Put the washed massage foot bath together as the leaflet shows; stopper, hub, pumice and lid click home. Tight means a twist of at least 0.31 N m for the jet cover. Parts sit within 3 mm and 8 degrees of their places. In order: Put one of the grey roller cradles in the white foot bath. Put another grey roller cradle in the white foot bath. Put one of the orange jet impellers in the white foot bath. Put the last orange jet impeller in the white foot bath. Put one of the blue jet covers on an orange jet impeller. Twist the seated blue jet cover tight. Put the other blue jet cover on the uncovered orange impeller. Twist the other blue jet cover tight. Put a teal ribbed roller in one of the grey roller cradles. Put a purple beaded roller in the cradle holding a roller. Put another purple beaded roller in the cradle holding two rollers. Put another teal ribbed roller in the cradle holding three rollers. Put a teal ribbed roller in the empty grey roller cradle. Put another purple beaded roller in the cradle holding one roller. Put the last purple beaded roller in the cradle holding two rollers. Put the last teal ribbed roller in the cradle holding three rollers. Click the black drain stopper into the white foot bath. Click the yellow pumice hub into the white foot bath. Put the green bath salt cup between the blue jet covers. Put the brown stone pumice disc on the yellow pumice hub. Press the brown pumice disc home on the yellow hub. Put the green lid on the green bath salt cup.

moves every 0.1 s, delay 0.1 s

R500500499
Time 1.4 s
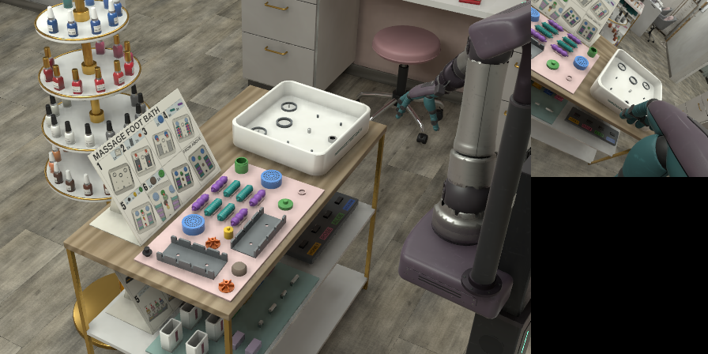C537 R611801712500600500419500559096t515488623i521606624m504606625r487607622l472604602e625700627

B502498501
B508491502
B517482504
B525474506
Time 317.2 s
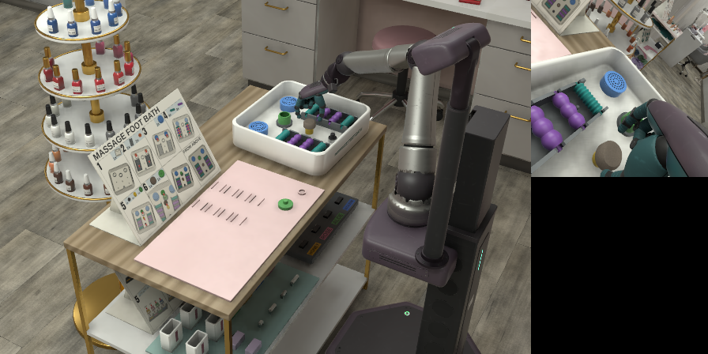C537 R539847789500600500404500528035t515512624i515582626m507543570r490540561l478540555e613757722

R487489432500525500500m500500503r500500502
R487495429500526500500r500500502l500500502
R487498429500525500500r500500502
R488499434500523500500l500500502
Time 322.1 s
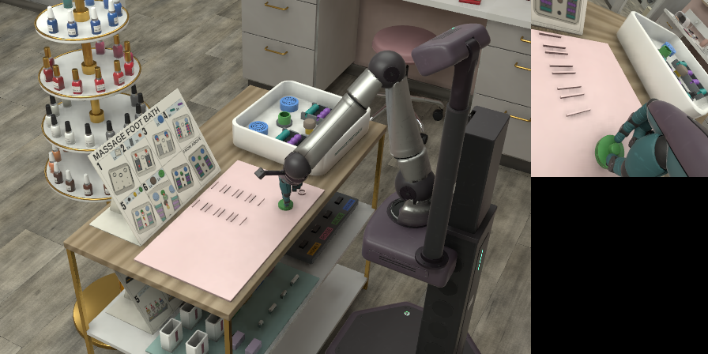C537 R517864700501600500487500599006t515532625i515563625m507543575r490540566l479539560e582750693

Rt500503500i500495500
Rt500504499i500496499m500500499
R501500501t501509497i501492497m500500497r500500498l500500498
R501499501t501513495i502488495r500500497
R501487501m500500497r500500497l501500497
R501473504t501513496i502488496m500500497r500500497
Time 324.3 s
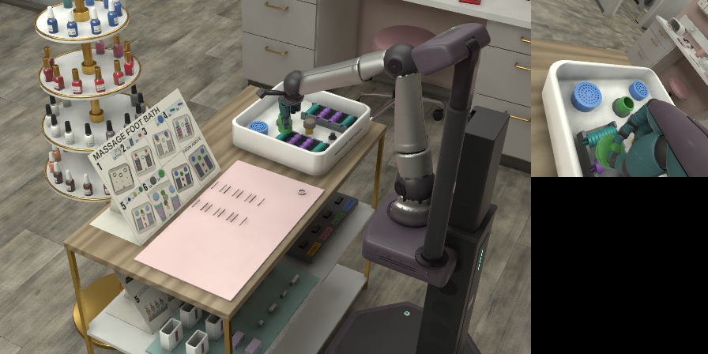C537 R518840768501600500487500599002t515536624i516561625m507545564r490543556l478542551e593750704

R501506573
R501508571e490525545
R501512559
R501515544
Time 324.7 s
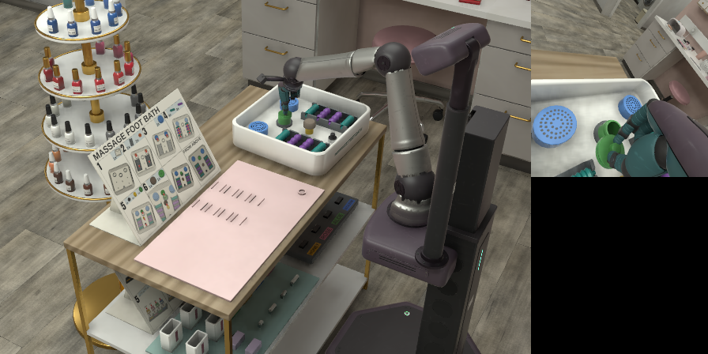C537 R519842795501600500487500599002t515536624i515560626m507545563r490543556l478542551e589756717

R500513525
Rt501512496i502489496
Rt501508498i501493498
Rt501506498i501494498m499500501r499500501
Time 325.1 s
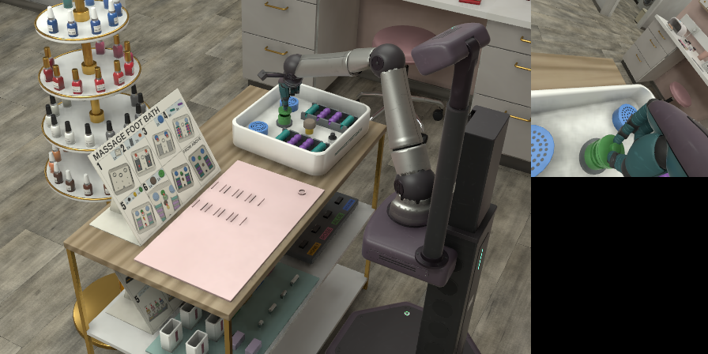C537 R519846806501600500487500599002t515536624i515561625m507545563r490543556l478542551e588762725

R501500500l501500501
Ri501494498m500500502r500499502l501499502
hold
hold
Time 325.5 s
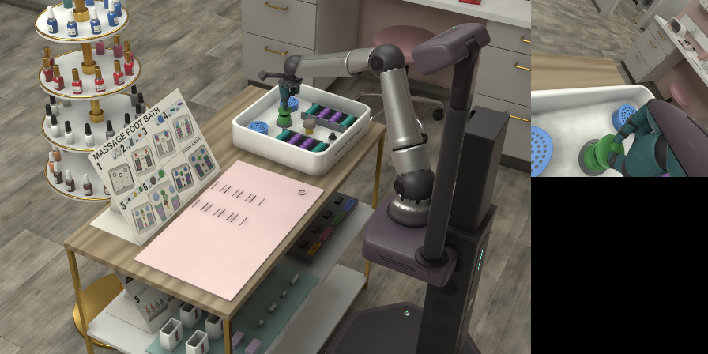C537 R519847807501600500487500599003t515535624i516561625m507545565r490542558l479541552e588762726

R501499499
R501499498
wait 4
R500500499
R499501498
R499504498
R500506498
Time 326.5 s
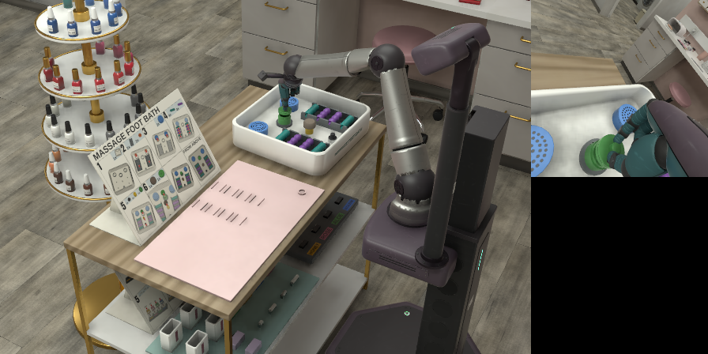C537 R519847806501600500487500599003t515535624i516561625m507545565r490542558l479541553e588762725

R500507499
R501507499
R501507499
R501506499
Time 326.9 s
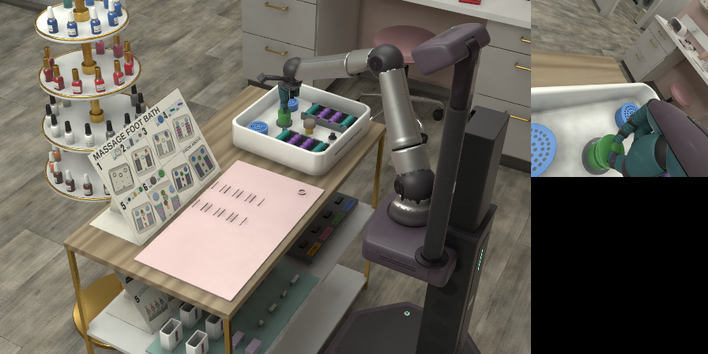C537 R518849806501600500487500599003t515535624i516561625m507545565r490542558l479541553e587762726

R501504500
R501502500
hold
Rt500507498i501493498
Rt500509498i501491498r500500499
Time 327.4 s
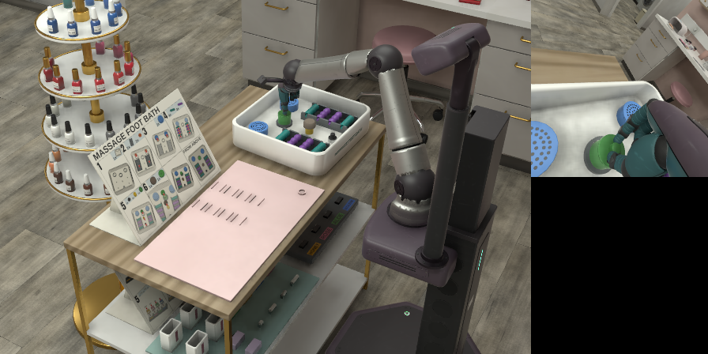C537 R518850806500600500487500599002t515535624i516561625m507545565r490542558l479541553e586762726

Rt501510497i502490497m500500499r500501499l500501499
Rt501512496i502488496m500500498r500501498
R501503500t501513496i502487496l500501499
R501504500l500500499
R501506500l500500499
R501508499
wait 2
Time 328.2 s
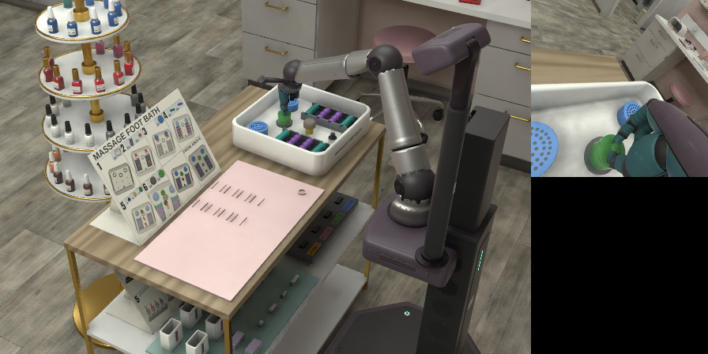C537 R518851806500600501487499599002t515535624i516560625m507545563r490543556l478542551e586763726

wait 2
R501505500
R501502500
R501500500
R501499499
hold
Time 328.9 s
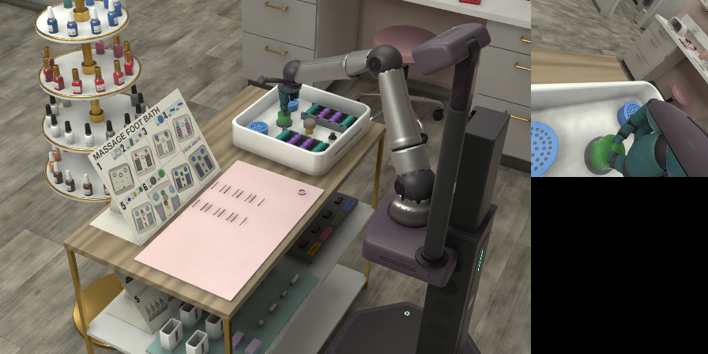C537 R518851806500600501487500599002t515535624i516560625m507545563r490543556l478542551e586763726

R501499499
hold
Rt502511497i501490497
Rt502507498i501493498
Rt502506498i501495498m500500501l501500501
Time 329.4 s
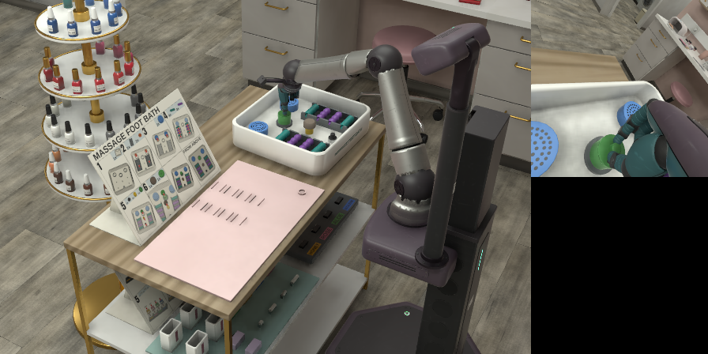C537 R518851806501600500487500599002t515535624i516560625m507545563r490543556l478542551e586762726

Rt501506498r500500501
Rt500505499i500495499m500500501
R501499500t500502500i500498500
R501498500t500499500i500501500m500500499r500500499l499500499
R501497500t500497500i500503500
R501496500t500495500i500505500
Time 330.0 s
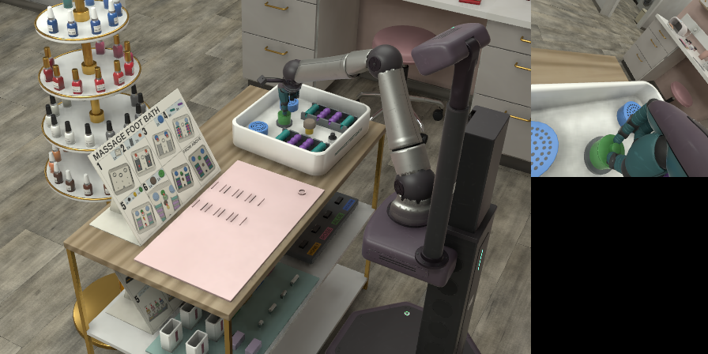C537 R518851806501600500487500599004t515534625i516562626m507545564r490543557l478542552e586762726

R501490499t500484500i499514500m500499504r500498503l500500502
R501483499t500475500i499524500r500498506l501498505
R502471497t500467500i500531500m499500506l501499503
R504461494t500471499i500528498m499500506l501499505
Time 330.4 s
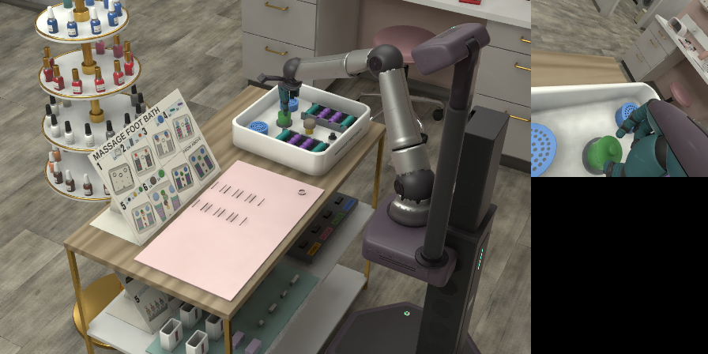C537 R518848806501600500487500599027t515518625i515577626m507544566r490541559l478541553e587762725

R510454486t500481497i501517497m500500506r500500502l501499504e518485483
R517451478m500500504r500500502
R525456468t500497499r500500502
R530462461r500500502l500500501
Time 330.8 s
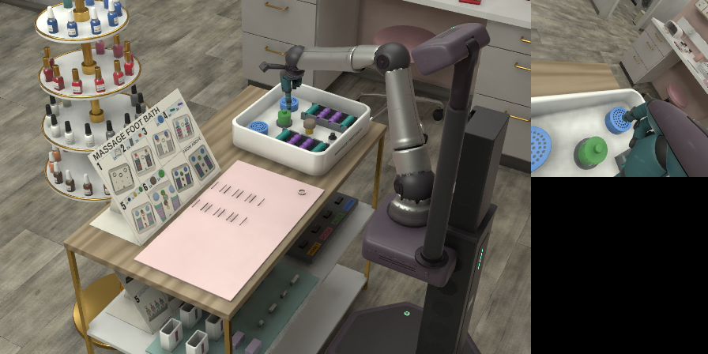C537 R521835803500600501487500599069t515489623i515604624m506544574r490541563l479539558e592757720

R531470458499500500500
R530475459r500500502
R524481466
R519486475
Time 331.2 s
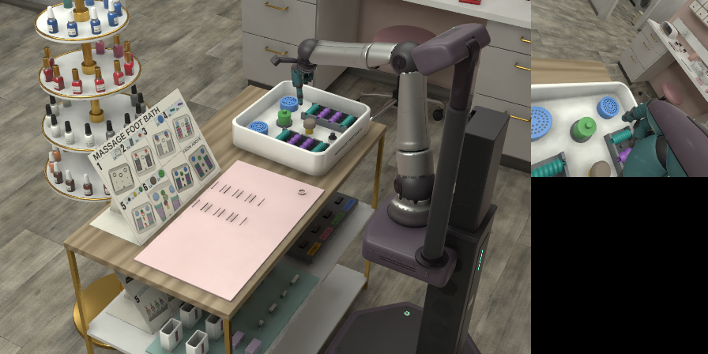C537 R530824790500600500487500599071t515488623i515603624m506544574r490541566l479539559e600749705

R511492485
hold
R503498497
hold
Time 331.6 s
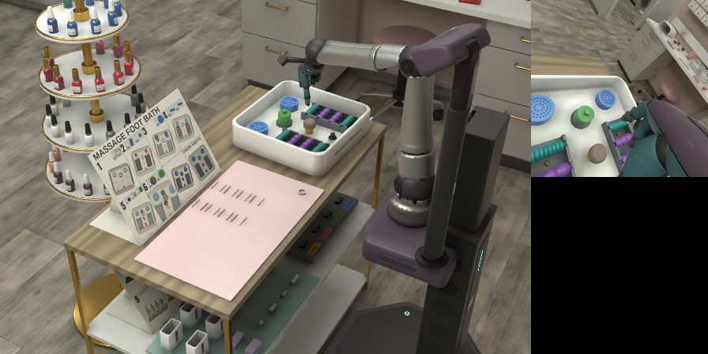C537 R534821783500600500487500599071t515488623i515604624m506544574r490541566l479539559e603747697

hold
hold
hold
hold
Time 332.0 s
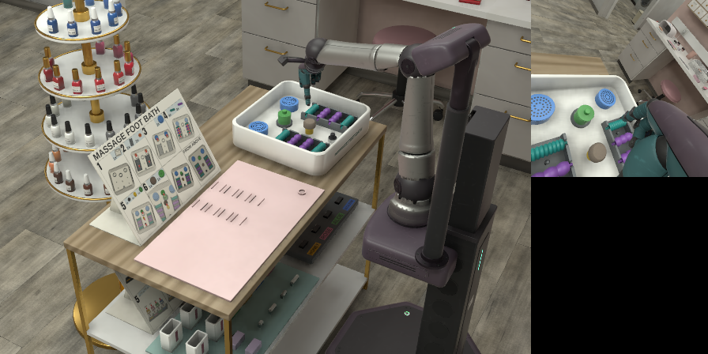C537 R534821783500600500487500599071t515488623i515604624m506544574r490541566l479539559e603747697

hold
hold
hold
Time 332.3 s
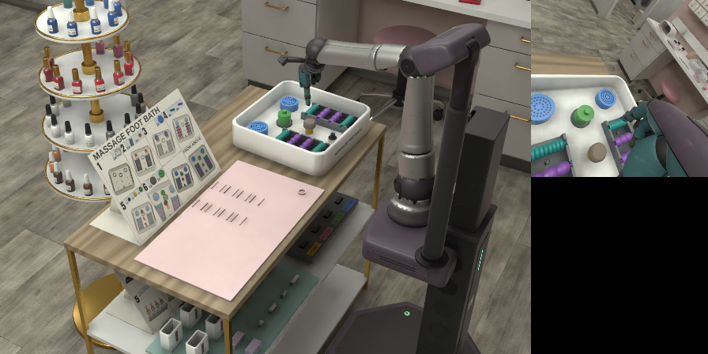C537 R534821783500600500487500599071t515488623i515604624m506544574r490541566l479539559e603747697

hold
hold
hold
hold
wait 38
done
